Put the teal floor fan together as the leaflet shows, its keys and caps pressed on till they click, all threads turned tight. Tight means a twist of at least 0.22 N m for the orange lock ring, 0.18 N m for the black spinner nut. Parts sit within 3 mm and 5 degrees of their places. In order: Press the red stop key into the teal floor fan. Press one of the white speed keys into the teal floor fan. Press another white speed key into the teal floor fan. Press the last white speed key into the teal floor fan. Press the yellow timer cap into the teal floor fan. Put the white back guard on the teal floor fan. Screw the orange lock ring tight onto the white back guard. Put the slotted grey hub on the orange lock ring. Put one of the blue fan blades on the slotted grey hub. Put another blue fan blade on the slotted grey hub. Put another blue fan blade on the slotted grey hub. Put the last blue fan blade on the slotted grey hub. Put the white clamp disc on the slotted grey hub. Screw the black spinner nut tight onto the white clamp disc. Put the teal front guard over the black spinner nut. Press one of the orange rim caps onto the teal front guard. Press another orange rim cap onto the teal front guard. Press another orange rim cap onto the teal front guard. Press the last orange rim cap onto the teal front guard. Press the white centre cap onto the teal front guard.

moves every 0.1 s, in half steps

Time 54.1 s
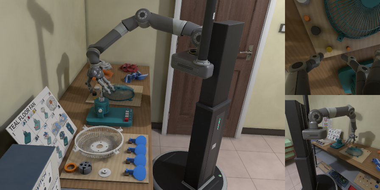C525 R428682646504600498593495465054t500460676i530624657m500537678r470625657e505557661

R486512509501502501500
R496504502
hold
hold
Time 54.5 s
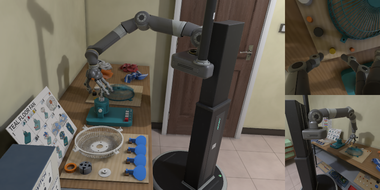C525 R426684647504600498593495464054t500460676i530624657m500537678r470625657e505560660

hold
R503520500t500504500m500496500
R506538500t500512500m500488500
R506542500m500488500
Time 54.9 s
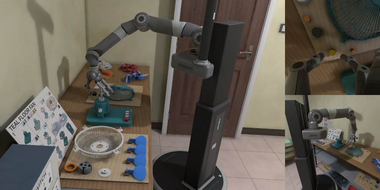C525 R427688647504600498593495464046t500464676i530624657m500533678r470625657e504562660

R500534500t500512500m500488500
R500522500t500511500m500494500
R501514499t500504499i500499501m500493498r500499501
R500506500t500502500i500501500m500496500r500500499
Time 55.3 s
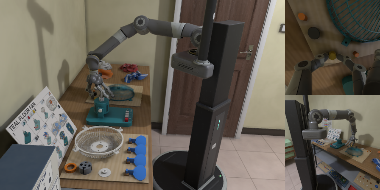C525 R427693647504600498593496464023t500476676i530624657m500522678r470625657e504567660

Rt500503499i500499500m500494498r500499501
Rt500509497i500495504m500486495r500494505
Rt500515495i500492506m500478491r500493506
Ri500493505m500478491r500492506
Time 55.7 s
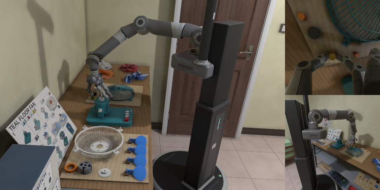C525 R427694647504600498593496464020t500477675i530616665m500520677r470620661e504567660

Rt500514495i500495503r500492506
Ri500498501r500492506
Ri500501500r500492505
Rr500492505
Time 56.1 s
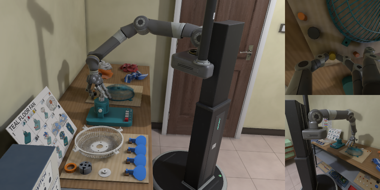C525 R427694647504600498593496464020t500477675i530606672m500520677r470610668e504567660

Ri500503498r500492505
R500498500i500499500r500492505
R500488500i500497501r500492504
R503474497
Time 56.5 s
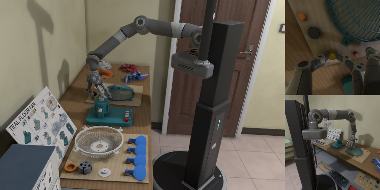C525 R427693647504600498593496464020t500477675i530607671m500520677r470602673e504566660

R514456491500498500500i500494503r500496502
R531448480500494500500i500493504r500497501
R557454460500490500500i500493504r500497501
R585470441500486500500e523420507
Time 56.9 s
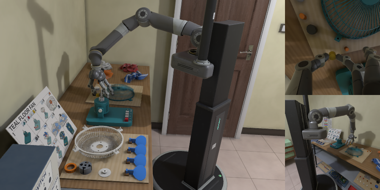C525 R434683642503600498595497468020t500477675i530599675m500520677r470595676e507552661

R598480432501482499500e521430500
R602486430500482497500e518438489
R601490429499482499500
R601492429499482499500
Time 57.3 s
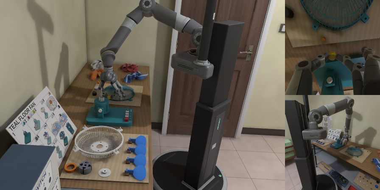C525 R456680626503600499598497481020t500477675i530597676m500520677r470594676e511536659

R602490428500482497500
R601490429500482497500
R589492437500482497500
R575494449500486497500
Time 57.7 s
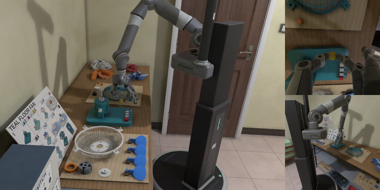C525 R478678611503600500600497495020t500477675i530597676m500520677r470594676e514526650

R555494463499490499500
R538496472499494499500
R520498486
R507500495500498500500
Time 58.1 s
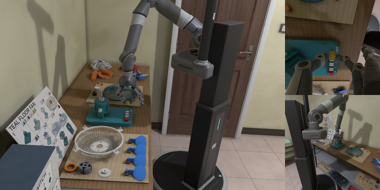C525 R487677605504600500600496500020t500477675i530597676m500520677r470594676e514522645

hold
hold
R499524501
R499546501
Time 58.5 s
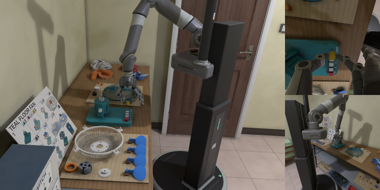C525 R487679605504600500600496501020t500477675i530597676m500520677r470594676e513524644

R499542501
R499526499500500500500
R501518501
R501514501
